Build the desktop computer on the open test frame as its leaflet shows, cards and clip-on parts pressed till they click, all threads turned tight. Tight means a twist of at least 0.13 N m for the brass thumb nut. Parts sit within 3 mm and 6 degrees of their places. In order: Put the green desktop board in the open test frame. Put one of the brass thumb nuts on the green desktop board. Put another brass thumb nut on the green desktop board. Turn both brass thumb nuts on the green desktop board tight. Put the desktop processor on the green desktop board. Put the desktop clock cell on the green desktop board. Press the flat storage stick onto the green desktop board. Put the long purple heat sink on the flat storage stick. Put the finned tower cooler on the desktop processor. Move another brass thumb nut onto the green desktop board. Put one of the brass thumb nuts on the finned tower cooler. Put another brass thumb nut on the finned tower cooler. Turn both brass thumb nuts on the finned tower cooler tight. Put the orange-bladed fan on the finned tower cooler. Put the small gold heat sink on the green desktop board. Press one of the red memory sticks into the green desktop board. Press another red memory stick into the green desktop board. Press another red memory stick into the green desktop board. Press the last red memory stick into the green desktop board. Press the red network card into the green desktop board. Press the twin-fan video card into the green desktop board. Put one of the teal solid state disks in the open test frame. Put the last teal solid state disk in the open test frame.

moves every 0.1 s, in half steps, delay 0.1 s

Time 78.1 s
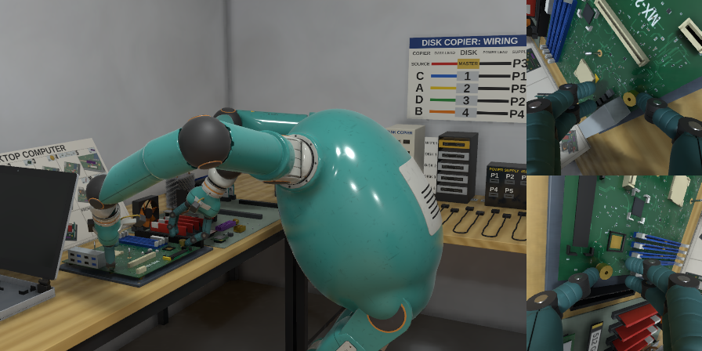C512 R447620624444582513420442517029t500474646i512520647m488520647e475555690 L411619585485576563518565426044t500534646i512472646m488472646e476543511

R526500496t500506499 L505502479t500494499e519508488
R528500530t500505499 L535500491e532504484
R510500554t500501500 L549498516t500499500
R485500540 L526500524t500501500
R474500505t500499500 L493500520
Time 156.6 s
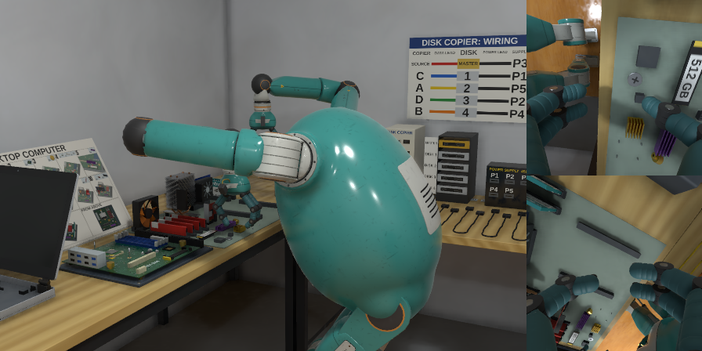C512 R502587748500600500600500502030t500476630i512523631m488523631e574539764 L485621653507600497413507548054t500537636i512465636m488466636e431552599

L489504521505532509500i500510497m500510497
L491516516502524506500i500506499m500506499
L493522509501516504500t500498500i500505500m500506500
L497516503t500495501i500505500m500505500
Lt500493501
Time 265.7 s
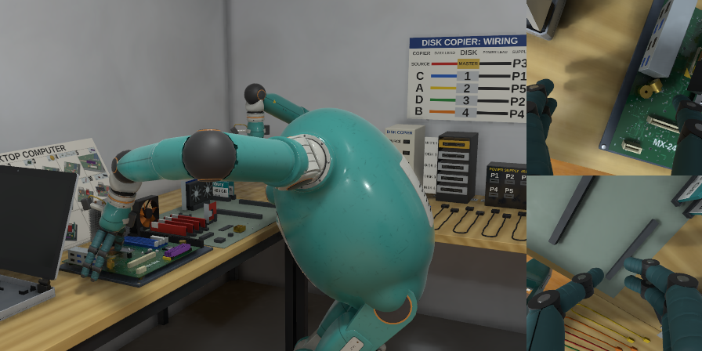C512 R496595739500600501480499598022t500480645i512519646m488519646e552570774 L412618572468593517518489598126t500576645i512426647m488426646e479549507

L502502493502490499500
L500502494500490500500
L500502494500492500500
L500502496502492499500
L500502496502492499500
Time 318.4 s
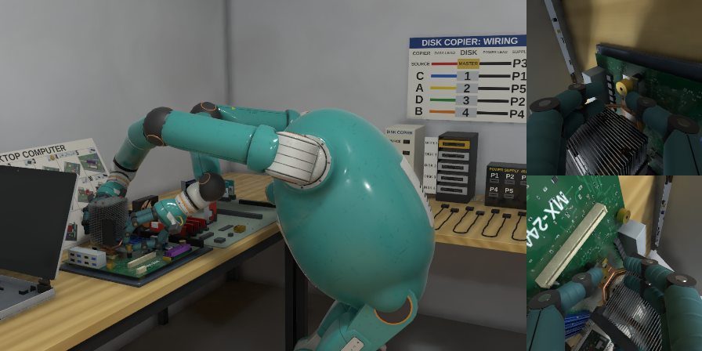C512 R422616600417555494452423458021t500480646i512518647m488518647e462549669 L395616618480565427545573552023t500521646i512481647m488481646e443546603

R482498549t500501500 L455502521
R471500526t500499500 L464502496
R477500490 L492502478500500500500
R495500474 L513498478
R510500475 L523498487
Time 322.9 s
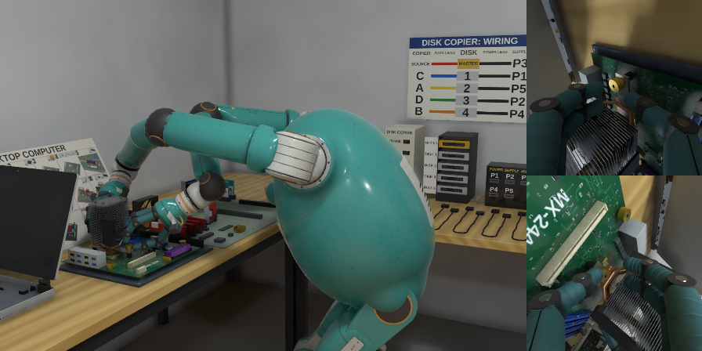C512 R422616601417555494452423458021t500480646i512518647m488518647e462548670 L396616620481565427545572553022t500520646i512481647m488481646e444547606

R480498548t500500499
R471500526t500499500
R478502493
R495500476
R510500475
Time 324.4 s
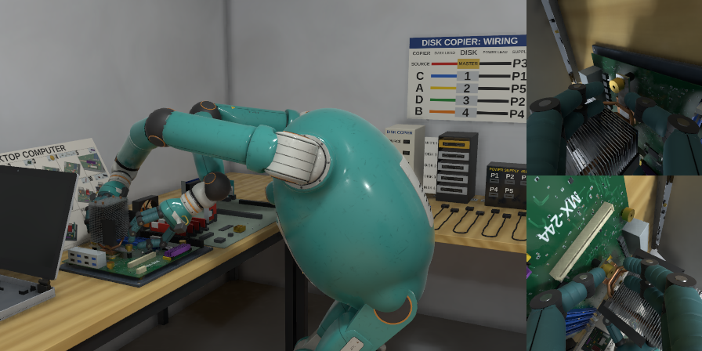C512 R424616602416555493453422459020t500481645i512518647m488518647e462548670 L395616620481565427545572552022t500520646i512481647m488481646e444547606

R500486500498504494500 L500484500506498500500
R496486501490512485500e495506515 L497484497522492496500
R494490502481524473500e493512520 L491490493540488492500i500501500
R491498504478534464500 L488496490553482488500
R490502502476540458500 L489500487559478486500
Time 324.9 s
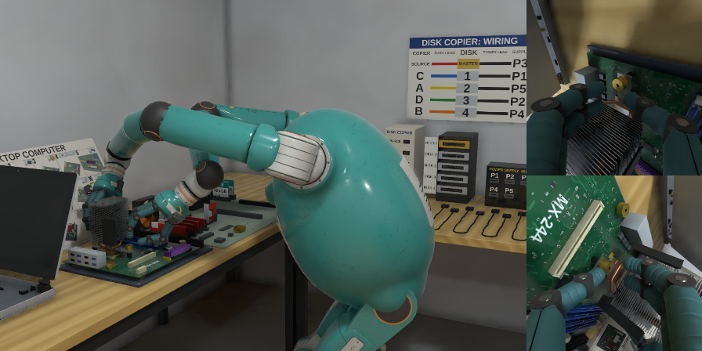C512 R423614602427569499433429477020t500481645i512518647m488518647e461549673 L394613620490583445543553573020t500519646i512482647m488482646e441542594

R490506502477546457500 L489504487562474483500e487494409
R490508502481546460500 L488508490561474481500
R492510501487544464500 L488508490553476482500
R494508500492536473500 L490508491543482484500
R496504501496522484500 L496504495526490490500
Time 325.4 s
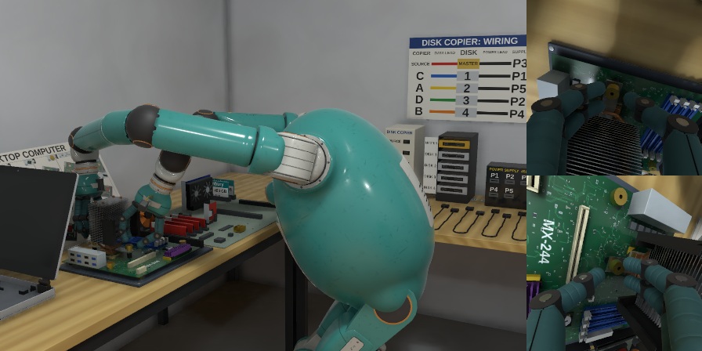C512 R422616603455589509413454516020t500481645i512518647m488518647e461554671 L392615618510599489529508595020t500519646i512482647m488482646e439543575

L499500498509496496500
hold
hold
R496504500 L500506500
R492510501501498502500 L502512499500498500500
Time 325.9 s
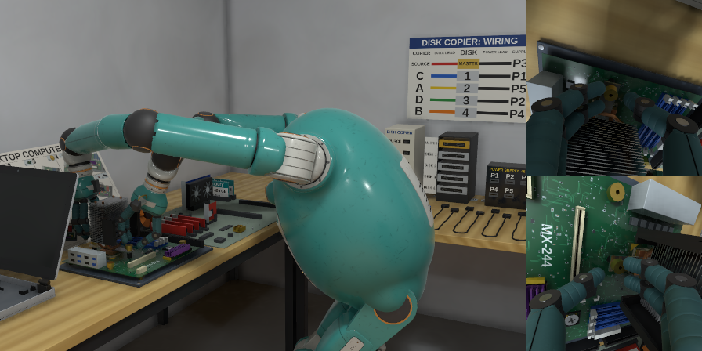C512 R421616603459591511412458522020t500481645i512518647m488518647e461555669 L392615618513599497527499596020t500519646i512482647m488482646e439545571

R490516502 L502518499
R493516503 L502518499
R496512501 L502514499
hold
hold
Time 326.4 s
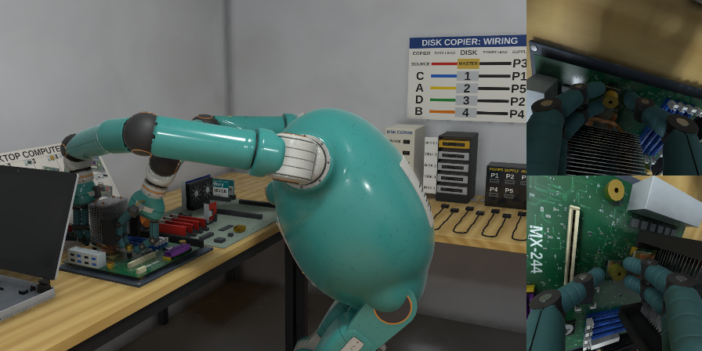C512 R420620604459590511412457521020t500481645i512518647m488518647e461557669 L392619618513599497526499597020t500519646i512482647m488482646e439546570

R500500500
Rt500504500i500495500m500495500 Lt500496500i500504500m500504500
Ri500494500m500494500 Lt500495500i500505500m500505500
R499500498498502501500t500504500 L499498498t500495500i500505500
Rt500504500i500500499m500494499 Lt500495500i500505500m500499500
R502502499500500500500t500505500m500499499 Lt500495498i500503499m500504499
Rt500511495i500488496m500490496 Lt500488494i500508496m500511496
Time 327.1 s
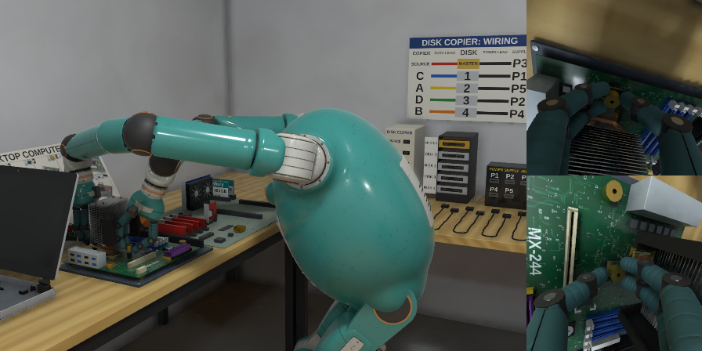C512 R419620604458590511412457522012t500485645i512515647m488514647e461557669 L392619618513599497526499597011t500514646i512487647m488484647e439546570

Rt500521488i500478491m500481491 Lt500486493i500510495m500513495
Rt500521488i500477490m500479490 Lt500484492i500511495m500515494
Ri500478490m500480491 Lt500481489i500511495m500517492
Rt500520489i500477490m500480491 Lt500479489i500512495m500519492
Lt500478488i500513495m500520491
Rt500521489i500476489m500480491 Lt500475486i500515494m500523490
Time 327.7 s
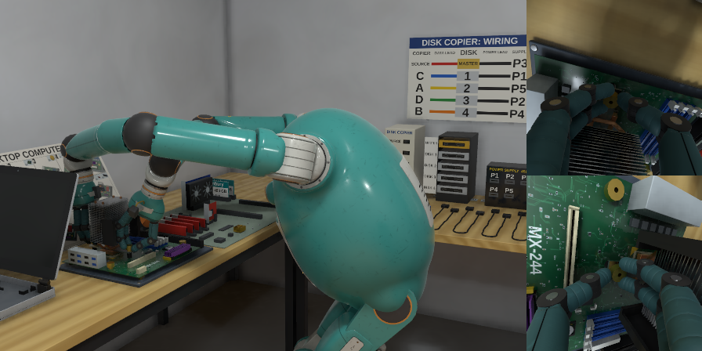C512 R419620604459590511412457521006t500489644i512513647m488511646e461557669 L392619618513599497526499597005t500511644i512492644m488486646e439547570

Rt500524486i500474487m500478489 Lt500475485i500515493m500523489
Rt500527483i500471484m500480489 Lt500474485m500524489
Rt500526484m500482490 Lt500473484m500524488e500490506
Rt500525485i500471485m500483491 L502498499t500472483i500515492m500526487
Ri500471484 Lt500472482i500512494m500527486e503480507
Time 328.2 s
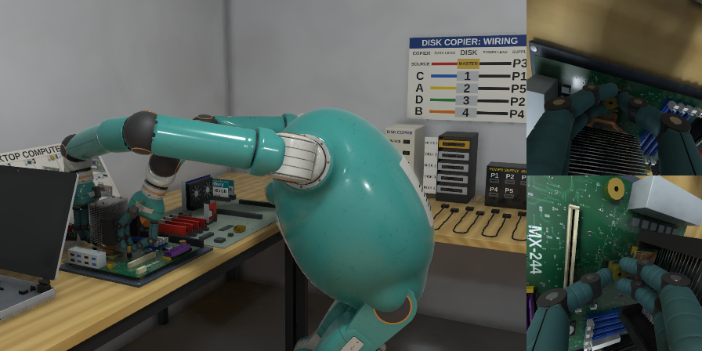C512 R420620604459590511412457522003t500490643i512514647m488507645e461557669 L392619618513599497526500597003t500511644i512496644m488486646e439546571

R499498496500508500500 L502498499500508500500t500473483i500511494
R500498496501520502500 L502498499500520500500t500473484
R500498494501530502500 L501498497500530500500t500474484
R498498494501532502500 L501498497500532500500
R498498494498534501500t500525485i500470484 L502498499500532500500
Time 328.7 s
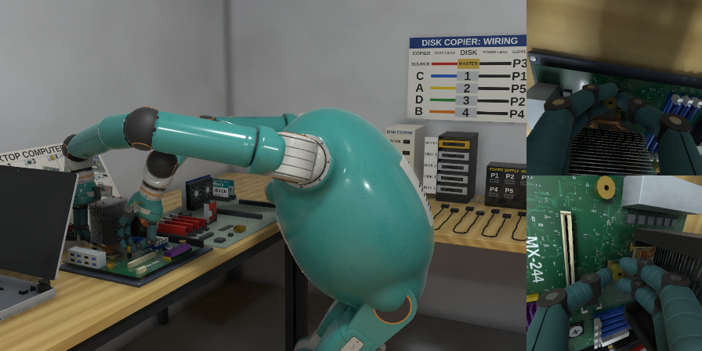C512 R420620604461590518417457535003t500490643i512514647m488507645e462558665 L392619618512599495541500591002t500510644i512495644m488486646e439544572

R498498494499534503500 L501498497500534500500e501492502
R498498494501528502500 L501498497500528500500
R499498496501520502500 L501498497500520500500
R499498496501514502500 L501498497500514500500i500510495m500527486
R499498496501512502500 L501498497500512500500
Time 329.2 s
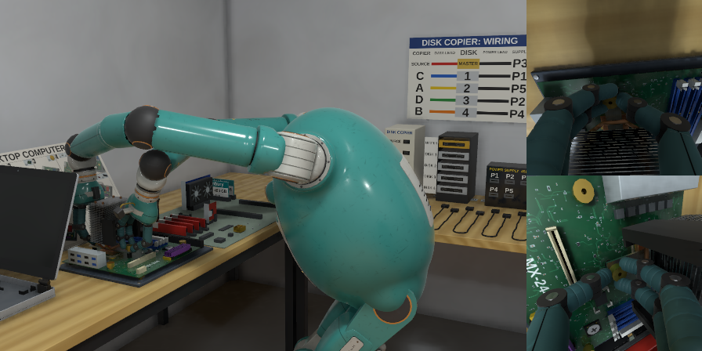C512 R419620603466590527428457554003t500490643i512514647m488507645e466559657 L393619618510599492562500578002t500510644i512496643m488486646e439543573

R499498496498512501500 L501498497500510500500
R499498496498512501500 L499498498500510500500
R499500496501512502500i500469483 L499498498500510500500
R499498496501512502500 L499498498502512499500t500473484i500510496m500528485
R499498496501512502500 L499498498502512499500
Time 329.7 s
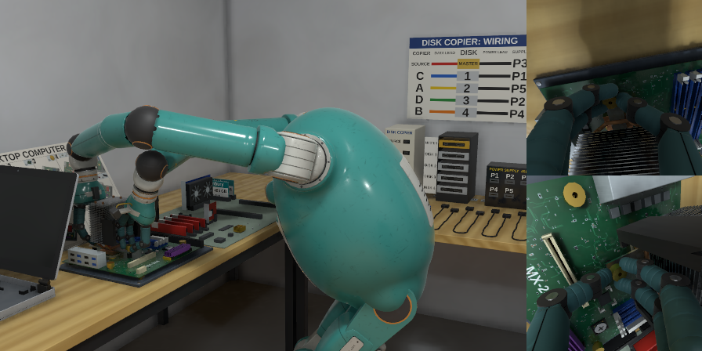C512 R419620603469590530433457561003t500490643i512514647m488507645e467560654 L393619618510599491569500573002t500510644i512496643m488486646e439543573

R499500496500512500500 L499498498500512500500
R499500496500512500500 L499498498500510500500
R499498496501512502500 L499498498500510500500t500475485i500508496e501490502
R499498496499508503500 L499498498500512500500
R499500498499504503500 L499498498500512500500t500476486i500507497m500527486
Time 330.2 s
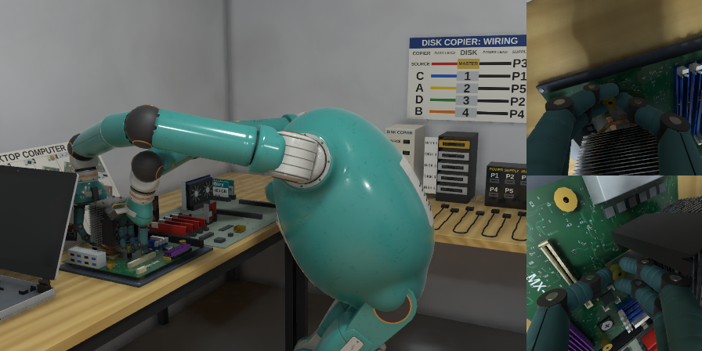C512 R419620603472590533440457567003t500490643i512514647m488507645e469560650 L393619618509599490576500565002t500510644i512496644m488486646e439543573

L499498498500510500500i500506497
L499498496501510502500
L499498496500512500500
Rt500524486i500469482m500483492 L499498496500512500500
L499498496500508500500
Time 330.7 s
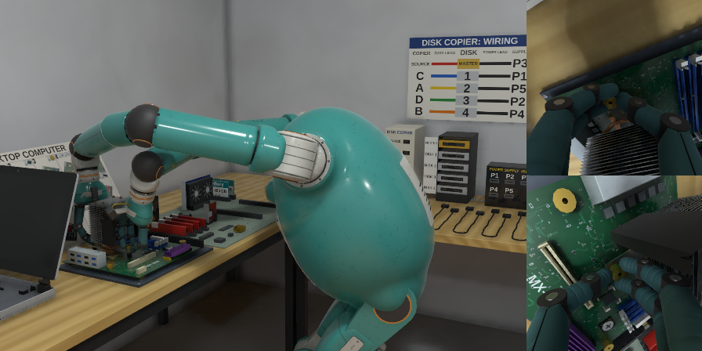C512 R419620603471590532440457568003t500490643i512514647m488507645e469560650 L393619618508599489582500557002t500510644i512496644m488486646e439542573

hold
L499498496500502500500
hold
Lm500528485
L500500500
Rt500523487m500484492
hold
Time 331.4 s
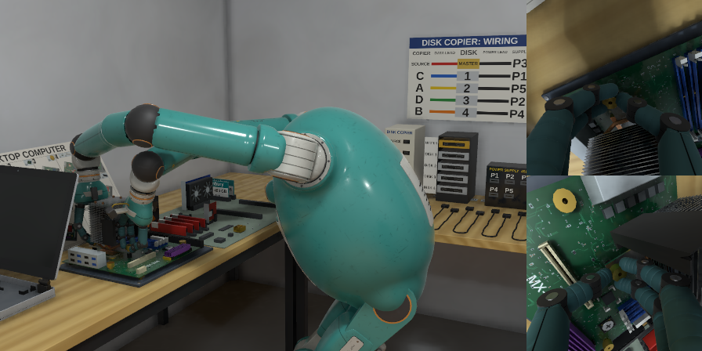C512 R419620603471590532440457568004t500490643i512514647m488507645e469560650 L393619618507599489584500555002t500510644i512496644m488486646e439542573

hold
Rt500515493i500480490m500490495 Lt500485493i500503499m500518492
Rt500503499i500496499m500498499 Lt500497499i500501500m500503499
Rt500499500i500501500m500501500 Lt500501500i500499500m500499500
Rt500498500i500502500m500502500 Lt500502500i500498500m500498500
Rt500497500i500502500m500503500 Lt500503500i500496500m500497500
Ri500502499 Lt500503499
Rt500498499 Li500496500m500498499
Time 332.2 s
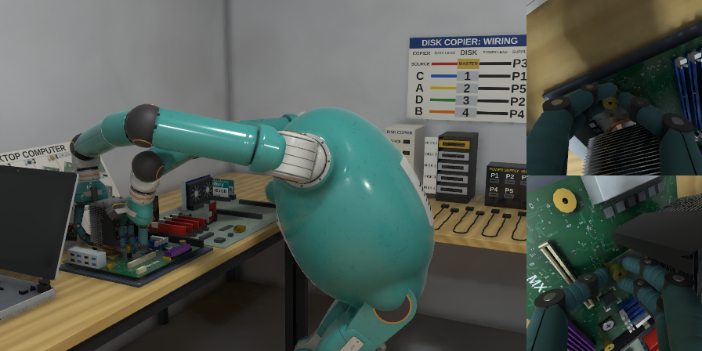C512 R419620603471590532441457568010t500487644i512517648m488511646e469560650 L393619618507599489584500555008t500513644i512494644m488482647e439542573

Rt500501499i500501499m500502499
Rm500502500
Rt500501500 Li500497501
Rm500502500 Lm500501500
Lm500502500
R497496499m500502500 L499498498
R499492496i500499500m500502501 L499492496
R500488496500488500500m500502501 L497486497500490500500
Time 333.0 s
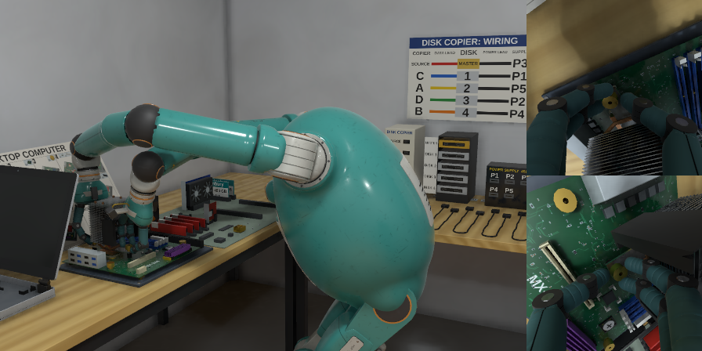C512 R419620603471590532441457568013t500486643i512520647m488513645e469560650 L393619618507599489584500554012t500515643i512490644m488482646e439542573

R506484498500460500500 L497484499500468500500
R508484503500436500500 L496484501500448500500
R508490510502424499500 L496490501500438500500t500501501i500497501
R508496510501428497500t500497501m500503500 L496496501500436500500t500502501i500495501
R504498505499456498500t500496502e485494540 L497498499500436500500t500503502i500495502m500500501e503488503
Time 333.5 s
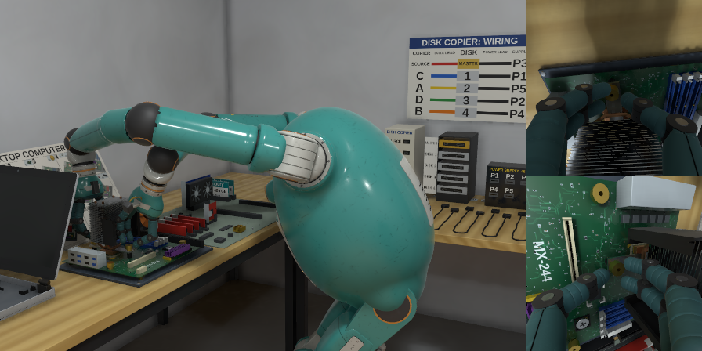C512 R421616603459590516416456532013t500486643i512519647m488515646e463555663 L392616618511599493556500583014t500516644i512488645m488482646e440541573

R501498502500484500500t500496502 L497498497500442500500i500496501
R500500500500498500500 L497498499500464500500
Rt500498501i500499500 Lt500501500
hold
hold
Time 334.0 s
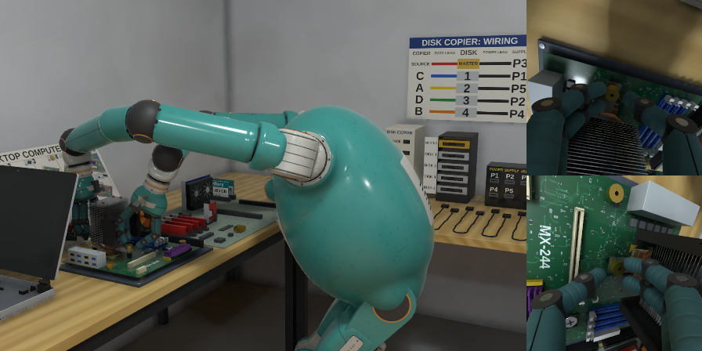C512 R421616603458590511412457521019t500482645i512518647m488517646e461555669 L392616618513599497525500597019t500519645i512483646m488482647e440540573

Li500499501
hold
R497502499 L500502500
R496506500 L500506500503500501500
R494512502 L502514499
R493516503 L502520499
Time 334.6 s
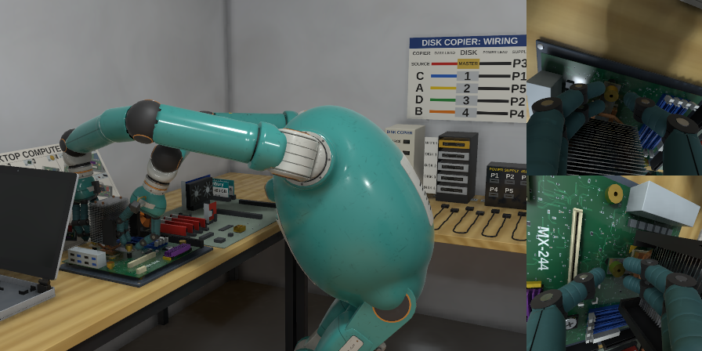C512 R420618603458590511412457522019t500481646i512518647m488517646e461555669 L392617618512599498526499597020t500519645i512482647m488482647e440540572

R493514503 L502516499
L502508499
hold
L500500500
Rt500501500i500499500 Lt500499500i500502500m500502500
Rt500505500i500494500m500496501 Lt500495500i500506500m500506500
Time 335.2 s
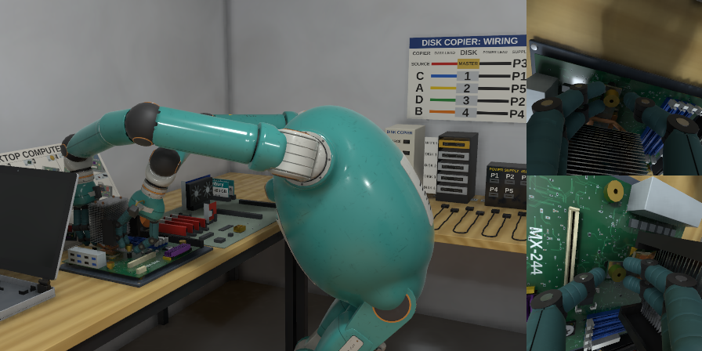C512 R420619604458590511412457521019t500481646i512518647m488517646e461556669 L392619618512599498526499597020t500519645i512482647m488482647e440541572

R500502500499498498500 L500500500498502501500
Rt500505500i500494500m500496500 Lt500495500i500506499m500506499
Rt500501499i500498499m500499499 Lt500495500i500505499m500500499
Rt500513494i500488495m500489495 Lt500493497i500507497m500507497
Rt500525487i500479490m500480491 Lt500481490i500515493m500517492
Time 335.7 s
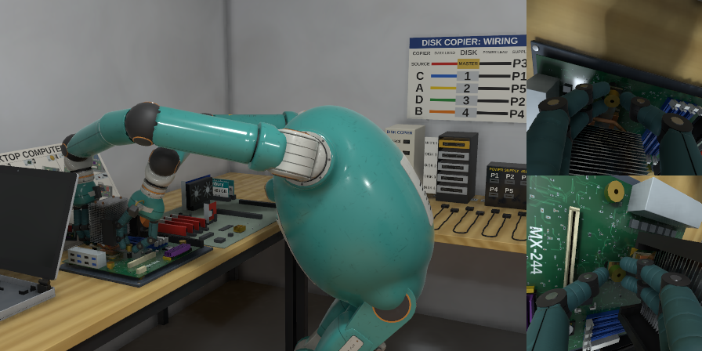C512 R419620604459591510412458521012t500486646i512514648m488515647e461556669 L392619618512599497526500596010t500514646i512488647m488486647e440541572

R502500499t500531481i500473486m500474487 Lt500480489i500516493m500520492
Rt500529482 Lt500482490i500513494
Ri500473486 Lt500481490i500514494m500519492
Rt500527484m500474487
Rt500526484 Lm500518492
hold
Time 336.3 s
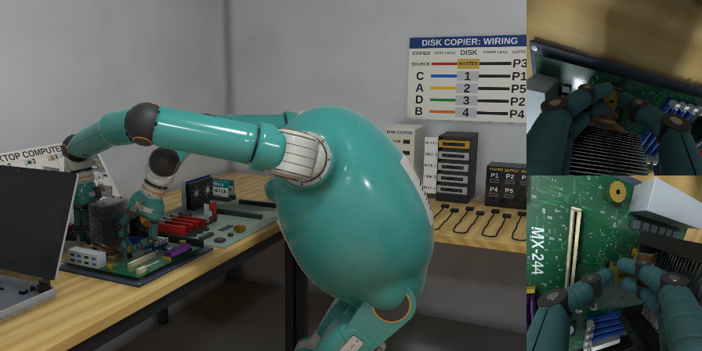C512 R420620603459591510412458521005t500490643i512511646m488514646e461557669 L392619618512599497527500596005t500512644i512491645m488488646e440541572

hold
Li500512495
R500498500503504501500 Lt500480489i500513494
R500498500503516501500 Lt500479489i500514494m500519491
R500498500501528502500 Lm500520491
R500498500501532502500i500477487m500472485
R500498500500534500500 L498500501500502500500t500476486i500517492m500522489
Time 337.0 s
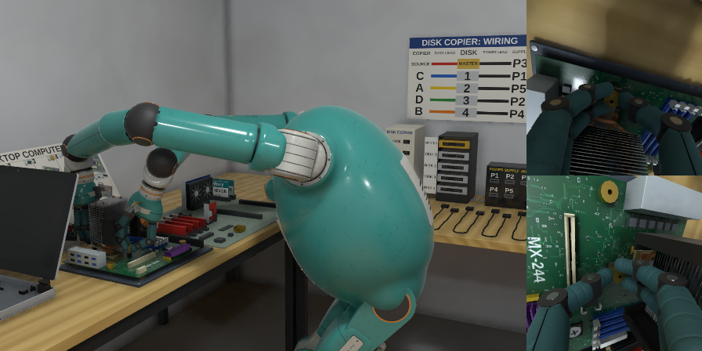C512 R419620603461591517416458535003t500491643i512506645m488515647e463557664 L392619618512599497526500596005t500512644i512491645m488488646e440541572

R500498500500534500500t500525485i500483491m500470484 L498500501500514500500t500473484i500519491m500524488
R501498502501534502500i500488494m500469483 L500498500500526500500t500470481i500521489m500527486
R501500502501534502500 L501498502500532500500
R501500502503532501500t500524486i500490495m500467482 L501498502498532501500i500520490
R501500502502524499500 L500498500498524501500
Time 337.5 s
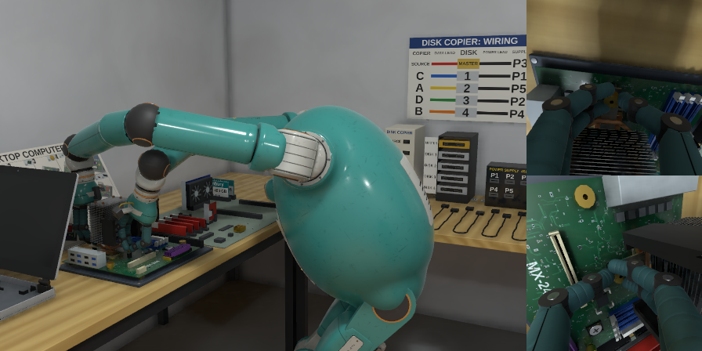C512 R419620602467590527429457556000t500492642i512502643m488516647e466558657 L392619618511599495544500590002t500511644i512495644m488488647e440542573

R501500504502518499500t500524485i500488492m500473486 L500498500500516500500t500474484i500511495m500526487
R501500504500514500500 L500498500500512500500t500471481i500514493m500529484
R501500504500512500500t500522487i500489494 L500498500500512500500
R500500504502512499500 L500498500500512500500
R500498504503510501500 L500498500500512500500
